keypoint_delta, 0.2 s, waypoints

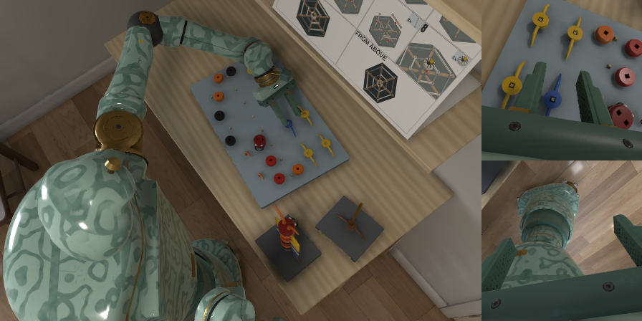R -102 894 29, 0 100 0, 10 0 -99, 110. L 20 1092 590, 44 69 -57, -80 0 -60, 35. Base. Camera 1187, -10 92 39, 99 11 0

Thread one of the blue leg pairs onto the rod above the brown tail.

R500500500500500500500500500 L492510514498501499499501498 B500500500
